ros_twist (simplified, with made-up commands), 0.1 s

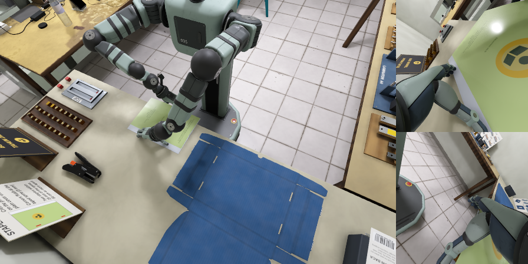R 302 -13 782, 0 -2 -100, -17 98 -2, 81, tips 12 -31 90, 18 110 90, 3 111 91, -10 111 88. L 513 -6 798, 1 -1 -100, -5 100 -1, 81, tips 13 31 89, 18 -110 90, 3 -111 91, -11 -111 88. Base. Camera 752 417 1606, -39 -28 -87, -48 87 -6

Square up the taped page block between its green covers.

right_twist: {linear: {x: -0.019, y: -0.004, z: 0.003}, angular: {x: 0.00, y: 0.00, z: 0.00}}
right_gripper: {position: 0.081}
right_thumb: {thumb_x: 0.000, thumb_y: 0.000, thumb_z: 0.000}
right_index: {index_x: 0.000, index_y: 0.000, index_z: 0.000}
right_middle: {middle_x: 0.000, middle_y: 0.000, middle_z: 0.000}
right_ring: {ring_x: 0.000, ring_y: 0.000, ring_z: 0.000}
left_twist: {linear: {x: 0.000, y: 0.000, z: 0.000}, angular: {x: 0.00, y: 0.00, z: 0.00}}
left_gripper: {position: 0.081}
left_thumb: {thumb_x: 0.000, thumb_y: 0.000, thumb_z: 0.000}
left_index: {index_x: 0.000, index_y: 0.000, index_z: 0.000}
left_middle: {middle_x: 0.000, middle_y: 0.000, middle_z: 0.000}
left_ring: {ring_x: 0.000, ring_y: 0.000, ring_z: 0.000}
cmd_vel: {linear: {x: 0.000, y: 0.000}, angular: {z: 0.00}}
